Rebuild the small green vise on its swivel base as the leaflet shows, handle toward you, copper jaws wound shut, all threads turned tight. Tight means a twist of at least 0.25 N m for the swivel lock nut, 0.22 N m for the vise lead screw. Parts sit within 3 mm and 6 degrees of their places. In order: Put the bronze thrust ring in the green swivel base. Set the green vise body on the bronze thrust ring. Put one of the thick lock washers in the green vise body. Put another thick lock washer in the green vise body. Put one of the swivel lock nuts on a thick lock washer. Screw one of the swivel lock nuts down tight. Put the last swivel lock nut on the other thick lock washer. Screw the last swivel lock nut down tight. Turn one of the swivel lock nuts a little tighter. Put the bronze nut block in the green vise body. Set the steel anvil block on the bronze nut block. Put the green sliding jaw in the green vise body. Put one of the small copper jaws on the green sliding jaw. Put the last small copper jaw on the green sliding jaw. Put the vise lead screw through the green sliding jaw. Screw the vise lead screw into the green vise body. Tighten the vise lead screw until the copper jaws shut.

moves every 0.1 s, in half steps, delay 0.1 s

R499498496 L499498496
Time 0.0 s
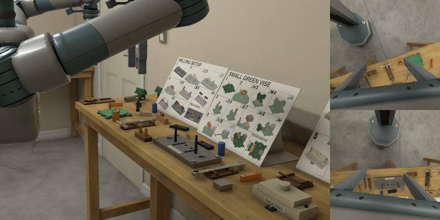C515 R480552567500600500469500595128e512497490 L426560659500600500469500595128e344509673

L499498498
L502500499501500498500
L507504504503500495500
L515510508504502493500e501506502
L522514512505502490500e501506502
L529520519507504488500e499508502
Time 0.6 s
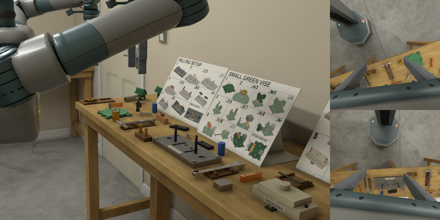C515 R480552567500600500469500595128e512497490 L428561660502600501469500595128e344510673

L538524522507504483500e499514504
L546528528511506480500e500520506
L554532534512508478500e498522507
L561532538515510473500e497524505
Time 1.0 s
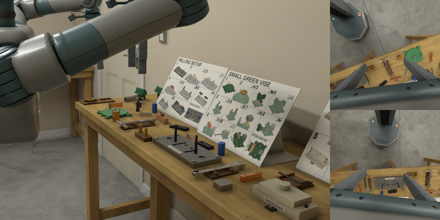C515 R480551567500600500469500595128e512497490 L433565664510599504471499596128e344511674

L566532541516512470500e497526505
L573532541519516467500e500532506
L579532541521518467500e498534509
L587532539525522463500e500534508
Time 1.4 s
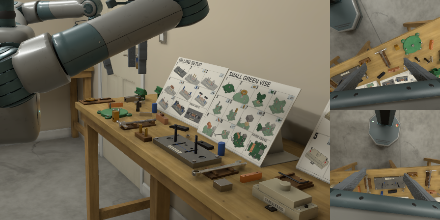C515 R480552567500600500469500595128e512498490 L444571670525596511477495597128e343515675

L591528533528526462500e498534509
L595524526530532460500e500538508
L597518517532538459500e505542509
L599514504534542459500e503540510
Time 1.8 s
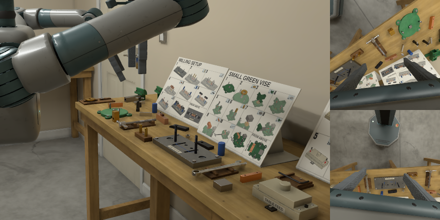C515 R480552567500600500469500595128e512497490 L458576677545587519488485598128e343521676

L600508487537548456500e507540508
L599504466539552455500e511544509
L594500445539558455500e513544509
L589496419541564454500e511540509
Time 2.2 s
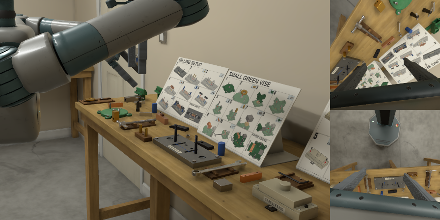C515 R480552567500600500469500595128e512497490 L474578676568570519507468594128e344527677

L577496396541570454500e517544509
L563496368541574454500e517542509
L547494342541580454500e522544512
L525496319543584454500
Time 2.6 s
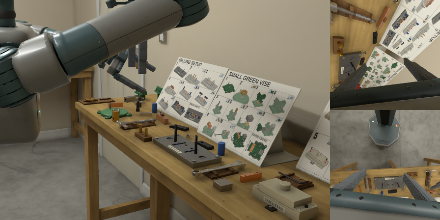C515 R480551567500600500469500595128e512497490 L487578663587549504528444578128e346534679

L503492301544590451500
L479486289549594448500
L456474282555598440500
L434462286563602431500
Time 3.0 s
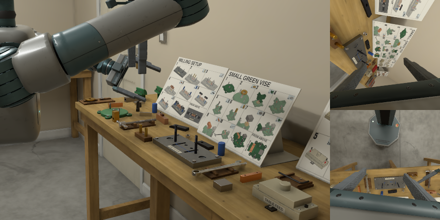C515 R480552567500600500469500595128e512497490 L490577633591528470539420545128e350539680

L412454295572604418500
L390456312581606407500
L376464335588606395500e536518510
Re499500504 L367478362589604386500e540508509
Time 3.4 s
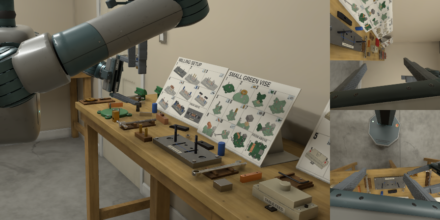C515 R480552567500600500469500595128e512497490 L478571601571512431511401494128e355543681

L366496392588602382500e543504510
L365516419587602380500e543498510
L365534446588606376500
L381552479584604383500
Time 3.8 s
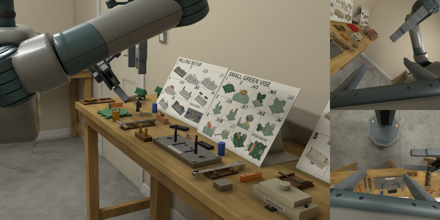C515 R480552567500600500469500595128e512497490 L459569583536518408445425464128e360544682

L403562510577598396500
L423568536572594405500
Re501502502 L441570555569592415500e537488506
L457566573567588424500e537484506
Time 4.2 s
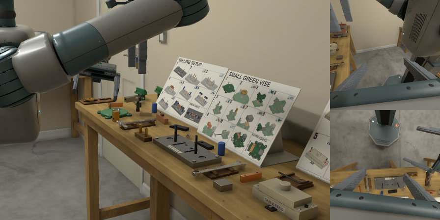C515 R480552567500600500469500595128e512497490 L441578582504546412401488489128e365543683

L471560586565584432500
L485552596563580439500
L497542601562574448500
L504530605558570456500
